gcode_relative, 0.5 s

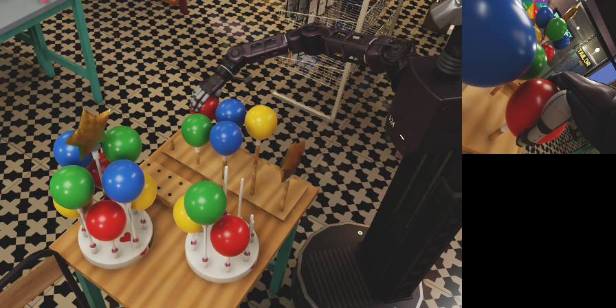R 586 -384 163, 34 16 -92, 73 57 37, 81, tips 13 -12 102, 18 93 102, 3 93 104, -11 89 103, -24 87 86. Base. Camera 771 765 1204, -16 -66 -74, -98 19 4

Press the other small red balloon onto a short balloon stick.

G91 G1 X0.9 Y-0.3 Z50.2 A0.0 B0.0 C0.0 S75.4
M100 (thumb) -0.9 3.5 1.4
M100 (index) -0.6 -1.9 0.6
M100 (middle) 0.7 -2.1 1.2
M100 (little) 0.1 -1.5 0.9
